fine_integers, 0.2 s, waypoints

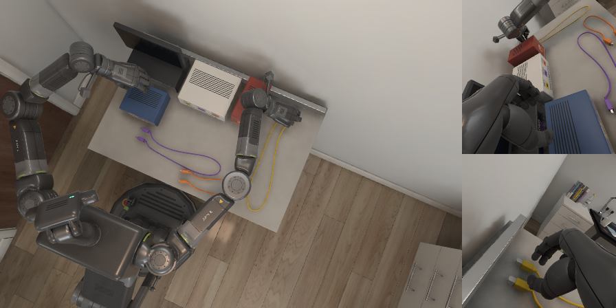R 700 -433 48, 15 -21 -97, 2 -98 22, 24, tips 15 27 124, 24 67 126, 6 66 125, -10 40 66, -22 39 60. L 538 111 185, 1 -5 -100, -25 97 -6, 50, tips 15 -14 124, 21 -79 126, 4 -79 125, -12 -80 122, -27 -82 109. Base. Camera 291 -361 1363, 14 6 -99, 39 -92 0
70043,-43345,4769,29163,540,2159,2404,1532,2749,12406,2378,6658,12555,602,6646,12514,-991,4024,6625,-2157,3901,5962,53797,11132,18506,-3941,31102,-877,5010,1504,-1403,12422,2111,-7898,12575,391,-7928,12522,-1243,-7968,12188,-2740,-8206,10933,0,0,0

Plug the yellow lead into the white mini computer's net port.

69744,-45040,3852,29109,1036,2361,2389,1542,2727,12409,2369,6653,12504,598,6615,12494,-997,4058,6611,-2135,3889,5996,53807,11189,18497,-3944,31100,-872,5014,1490,-1369,12422,2107,-7857,12573,394,-7934,12518,-1253,-7960,12154,-2803,-8153,10930,-7,-1,-3
